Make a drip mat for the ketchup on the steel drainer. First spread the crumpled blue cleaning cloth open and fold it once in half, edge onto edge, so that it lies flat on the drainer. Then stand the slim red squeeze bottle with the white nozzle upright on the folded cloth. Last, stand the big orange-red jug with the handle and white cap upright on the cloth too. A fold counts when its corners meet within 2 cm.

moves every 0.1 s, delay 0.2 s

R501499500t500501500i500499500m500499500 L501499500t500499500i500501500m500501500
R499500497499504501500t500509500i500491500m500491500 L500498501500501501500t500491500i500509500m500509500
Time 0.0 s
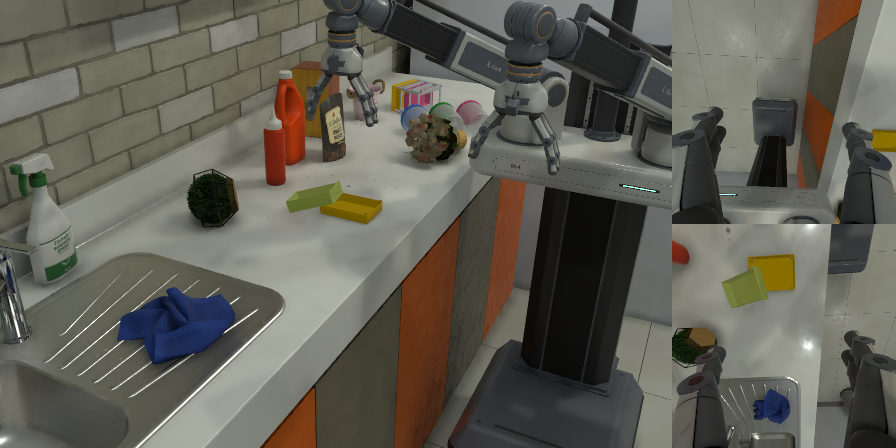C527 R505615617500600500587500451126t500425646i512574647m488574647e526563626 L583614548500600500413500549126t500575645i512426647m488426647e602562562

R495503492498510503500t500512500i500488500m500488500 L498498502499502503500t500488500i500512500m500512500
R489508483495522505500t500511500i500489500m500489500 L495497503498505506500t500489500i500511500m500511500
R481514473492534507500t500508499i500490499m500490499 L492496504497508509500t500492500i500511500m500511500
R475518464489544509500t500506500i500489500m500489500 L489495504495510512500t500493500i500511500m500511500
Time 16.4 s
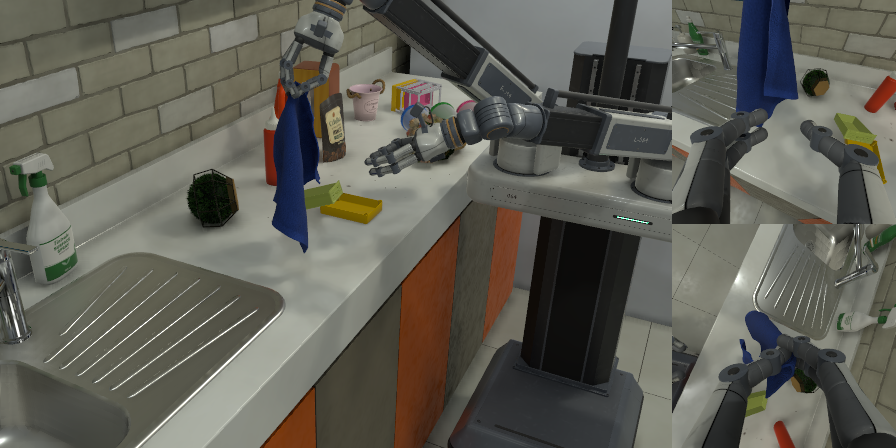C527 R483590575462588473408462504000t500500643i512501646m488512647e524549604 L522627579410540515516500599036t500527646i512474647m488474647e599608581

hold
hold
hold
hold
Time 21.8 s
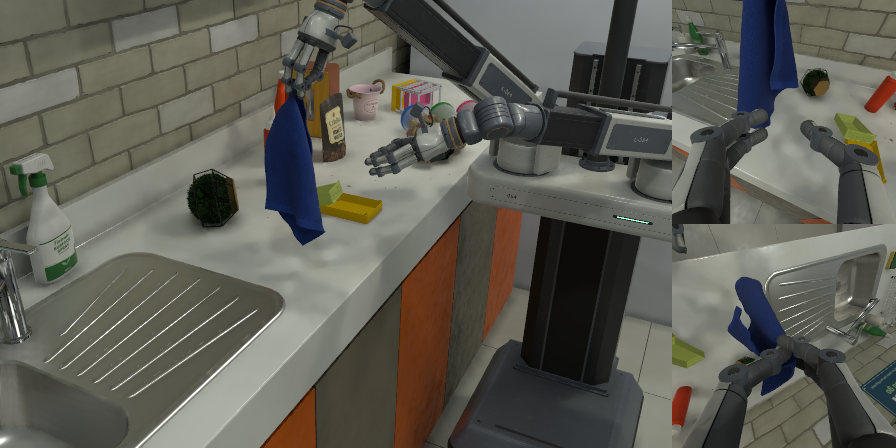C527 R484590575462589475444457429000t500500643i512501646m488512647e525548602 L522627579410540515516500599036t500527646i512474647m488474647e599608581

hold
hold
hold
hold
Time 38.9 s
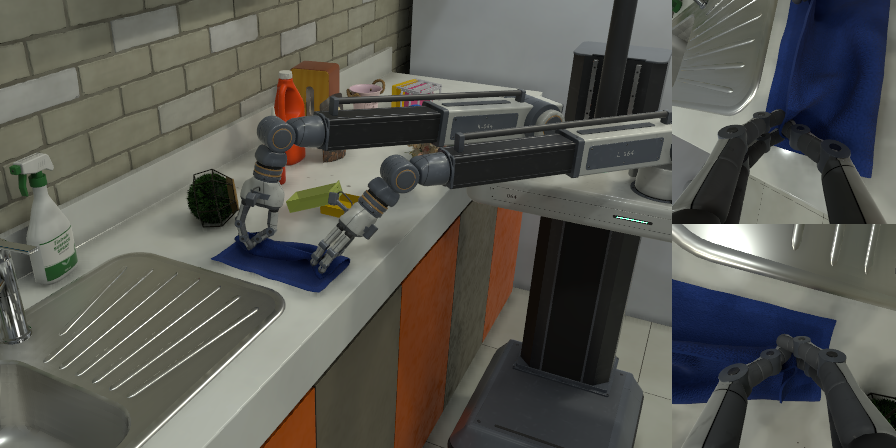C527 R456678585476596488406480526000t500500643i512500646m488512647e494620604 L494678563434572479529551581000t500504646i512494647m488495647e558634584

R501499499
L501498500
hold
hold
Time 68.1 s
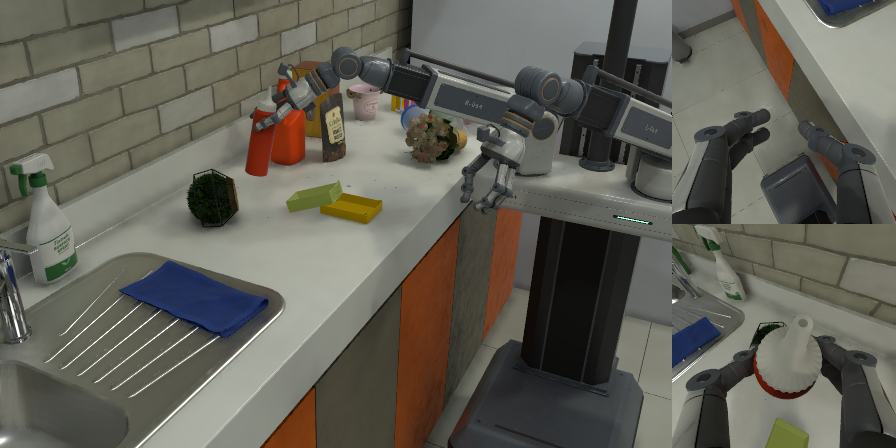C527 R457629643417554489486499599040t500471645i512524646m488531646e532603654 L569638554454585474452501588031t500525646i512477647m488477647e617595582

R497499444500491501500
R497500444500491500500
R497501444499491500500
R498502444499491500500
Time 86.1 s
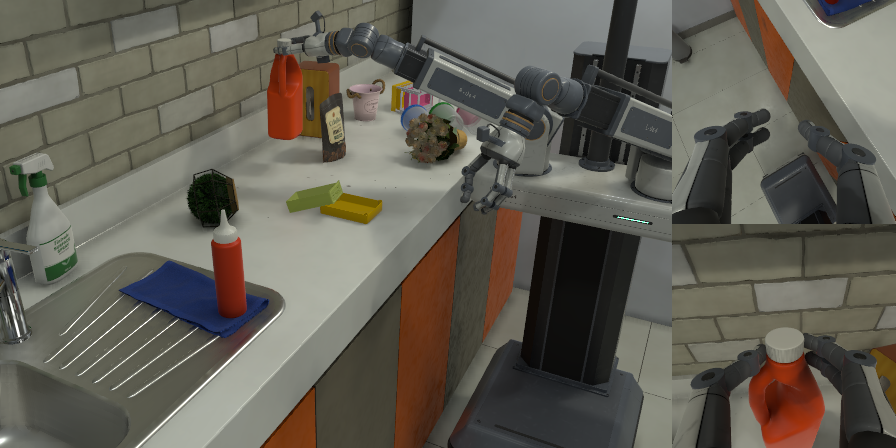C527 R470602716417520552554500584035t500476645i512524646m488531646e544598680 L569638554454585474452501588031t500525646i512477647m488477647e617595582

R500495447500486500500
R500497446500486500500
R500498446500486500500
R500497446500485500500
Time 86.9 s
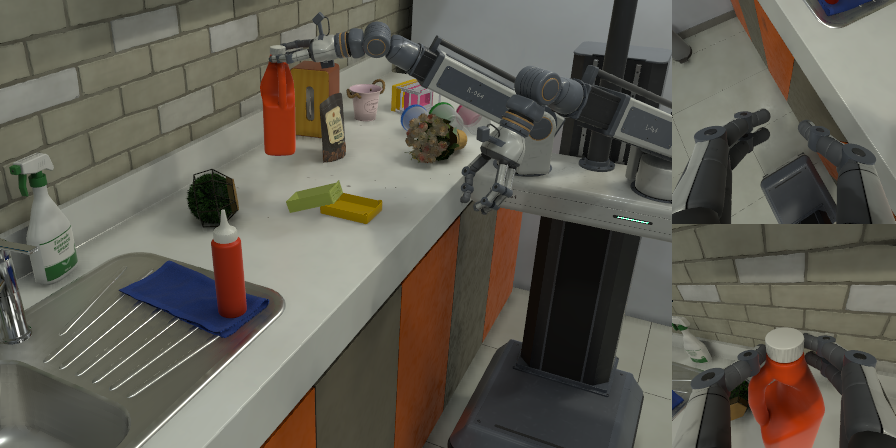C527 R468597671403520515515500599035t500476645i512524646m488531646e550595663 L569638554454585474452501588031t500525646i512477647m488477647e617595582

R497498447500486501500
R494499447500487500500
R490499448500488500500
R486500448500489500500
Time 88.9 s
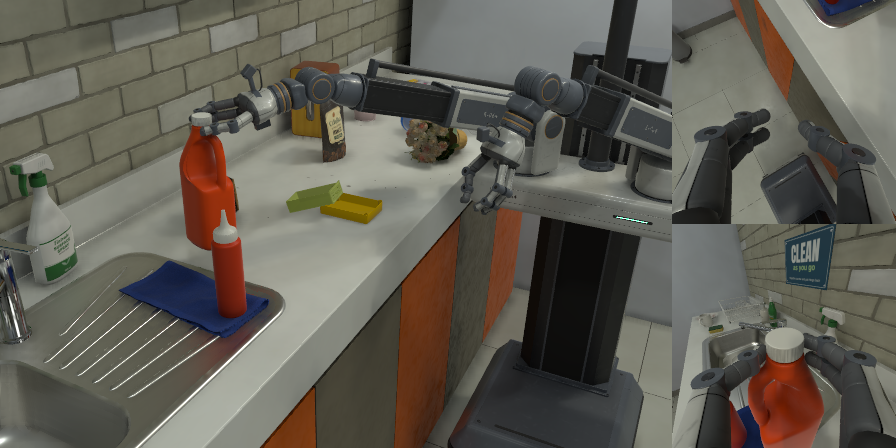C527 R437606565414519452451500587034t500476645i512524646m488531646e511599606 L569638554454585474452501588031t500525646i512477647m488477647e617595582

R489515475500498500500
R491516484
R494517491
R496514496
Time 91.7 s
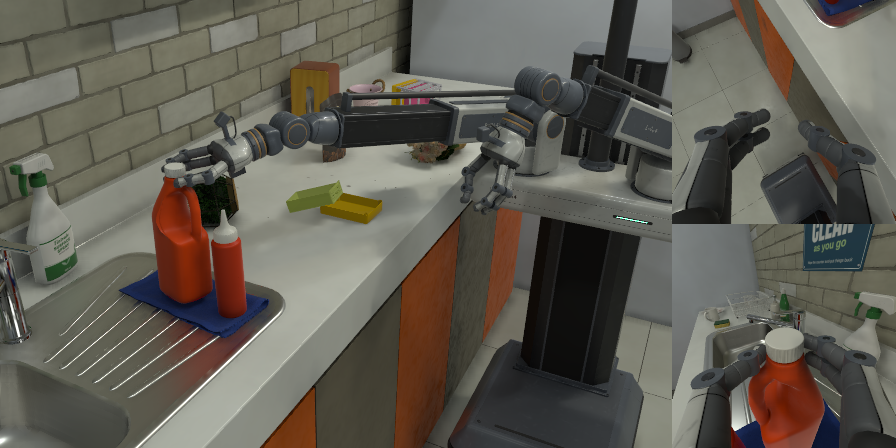C527 R428623547417519447447501585034t500476645i512524646m488531646e500613592 L569638554454585474452501588031t500525646i512477647m488477647e617595582

R502502500
R502503500
R502503501
R502503501
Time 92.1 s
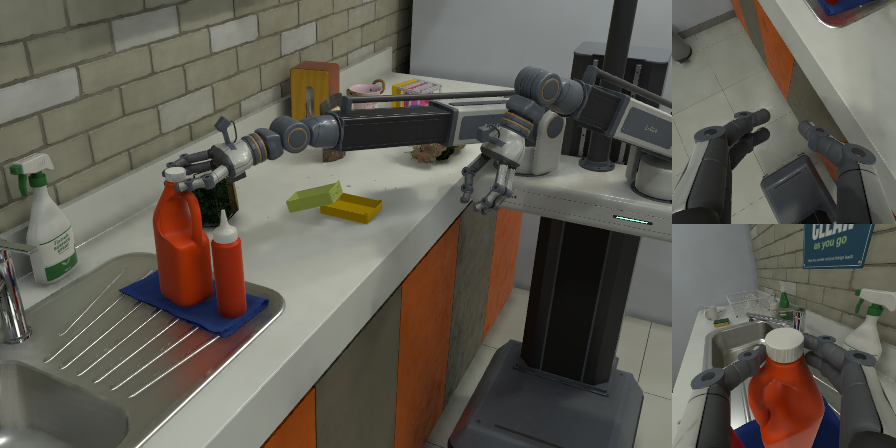C527 R428625547417519447447501585034t500476645i512524646m488531646e500615592 L569638554454585474452501588031t500525646i512477647m488477647e617595582

R501504501
R501497500
hold
hold
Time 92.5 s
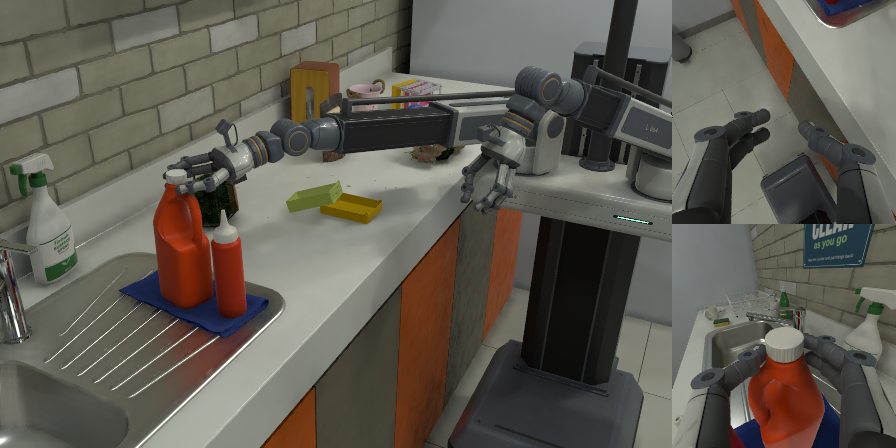C527 R428626547417518447447501585034t500476645i512524646m488531646e500617592 L569638554454585474452501588031t500525646i512477647m488477647e617595582

hold
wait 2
Rt500511497i500492498m500491498
R501498501t500502500i500498500m500498500
Rt500499500i500501500m500501500
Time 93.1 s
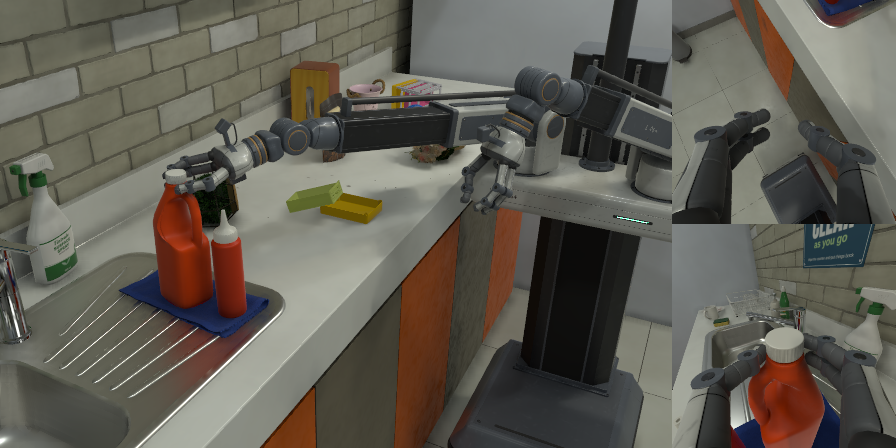C527 R428626547417519447447501585034t500476645i512524646m488531646e500616592 L569638554454585474452501588031t500525646i512477647m488477647e617595582

Rt500498500i500502500m500502500
Rt500497500i500503500m500503500
Rt500494500i500506500m500505500
Rt500485500i500514500m500512500
Rt500487500m500509500
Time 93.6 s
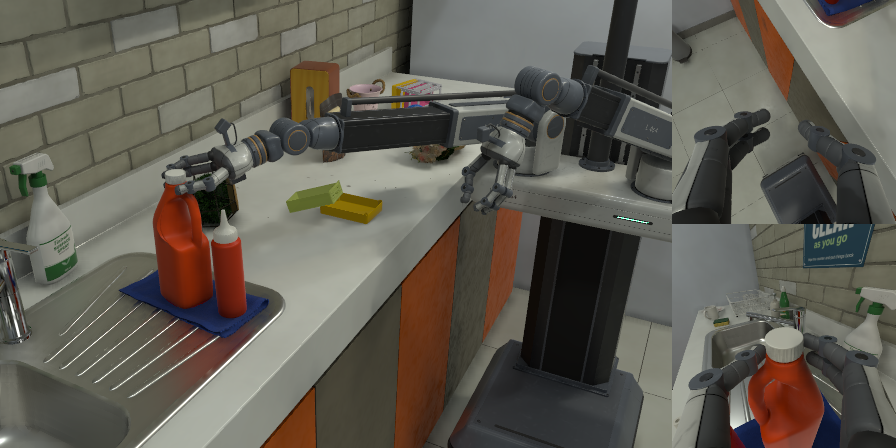C527 R428626547417519447447501585039t500473645i512526646m488533647e500616592 L569638554454585474452501588031t500525646i512477647m488477647e617595582

Rm500504500
Ri500504500
Ri500502500
hold
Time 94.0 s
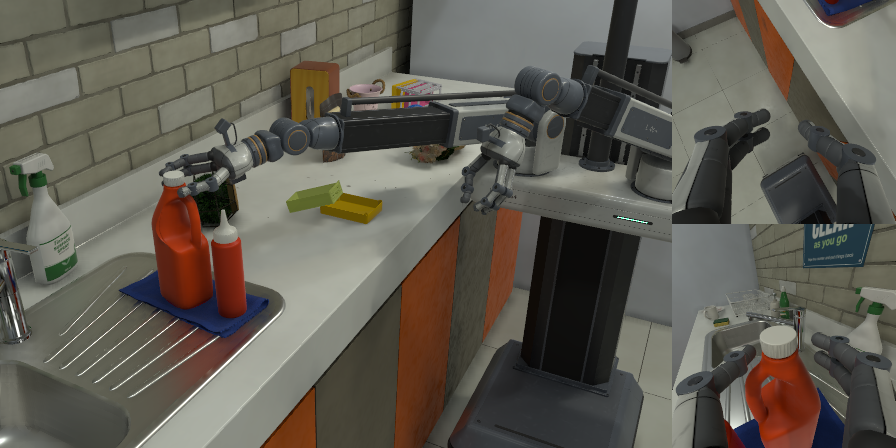C527 R428626547417519447447501585063t500460646i512538646m488542647e500616592 L569638554454585474452501588031t500525646i512477647m488477647e617595582

hold
R505497502
R509495505
R516491509
R522487513
R528485516501500500500
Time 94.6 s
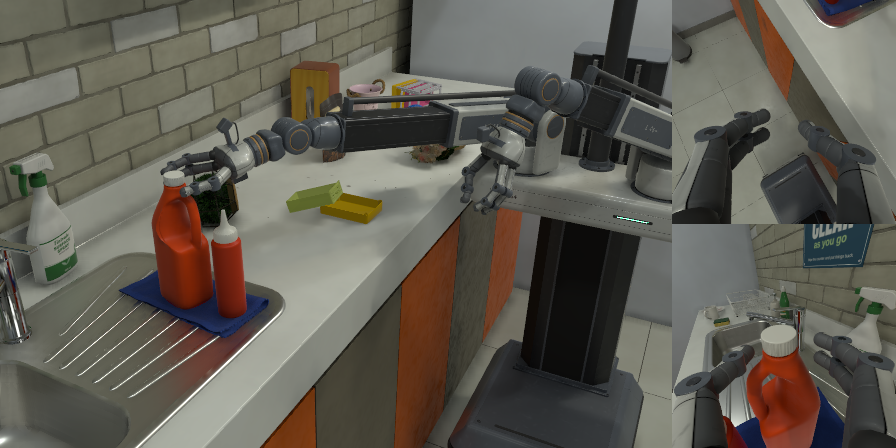C527 R429626547417519447447501585066t500458646i512540646m488541647e501616593 L569638554454585474452501588031t500525646i512477647m488477647e617595582

R532484518502500499500
R536484522503500496500
R539484525503500494500
R542484527505500493500
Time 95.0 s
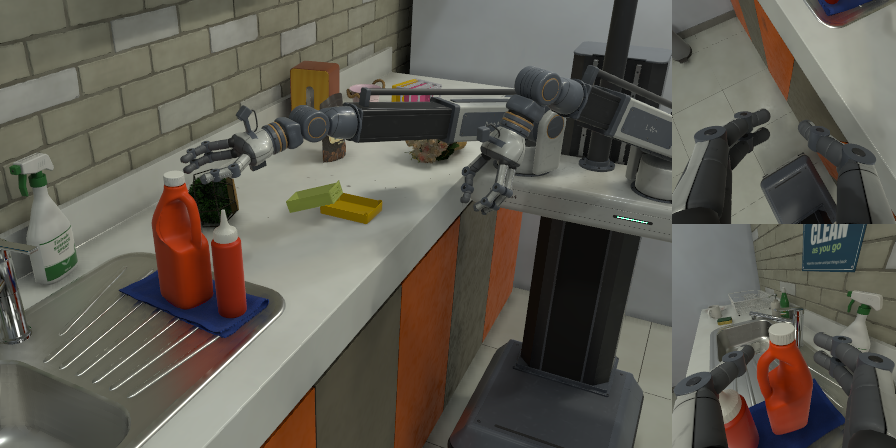C527 R439621553417520448447500585066t500458646i512540646m488541647e511612599 L569638554454585474452501588031t500525646i512477647m488477647e617595582

R542485528506500492500
R540486527506500492500
R536488525505500492500
R527491518504500494500
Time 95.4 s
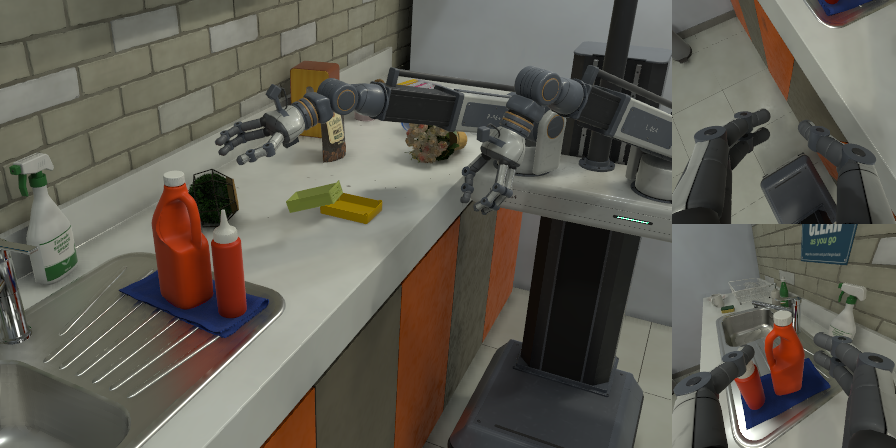C527 R455615563419531449447500585066t500458646i512540646m488541647e525602607 L569638554454585474452501588031t500525646i512477647m488477647e617595582

R518493511503500496500
R509496505
hold
R501498501
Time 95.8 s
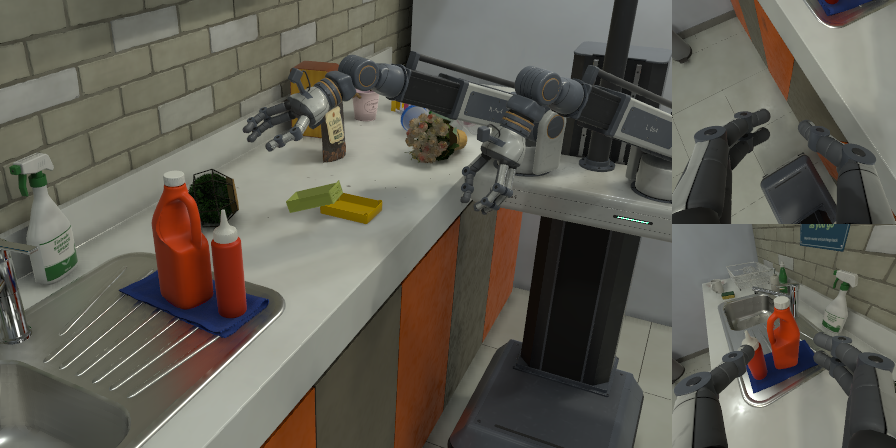C527 R466612571422540451447499585066t500458646i512540646m488541647e534595613 L569638554454585474452501588031t500525646i512477647m488477647e617595582

hold
hold
hold
hold
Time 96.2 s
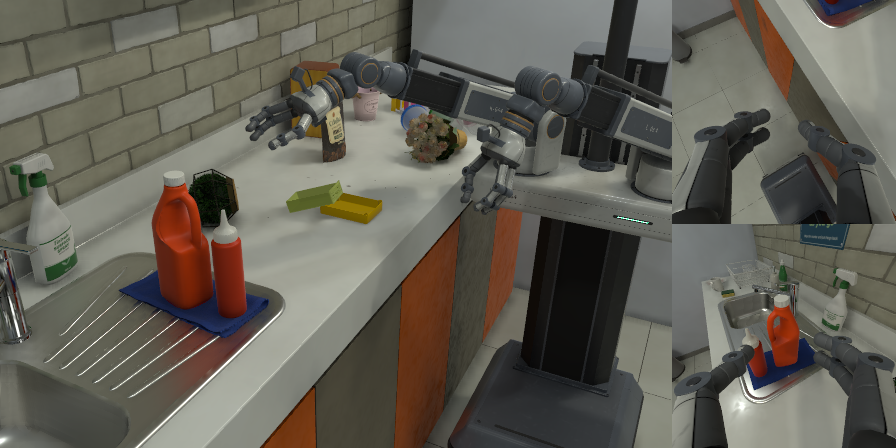C527 R467612572423541452447499585066t500458646i512540646m488541647e535595614 L569638554454585474452501588031t500525646i512477647m488477647e617595582

R501499500
hold
hold
R501499500
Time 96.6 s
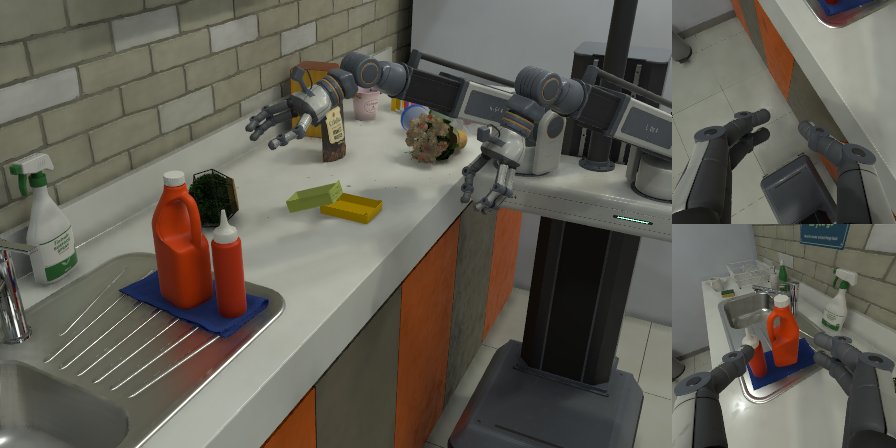C527 R467612571423541452447499585066t500458646i512540646m488541647e535595614 L569638554454585474452501588031t500525646i512477647m488477647e617595582

hold
hold
hold
hold
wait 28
done
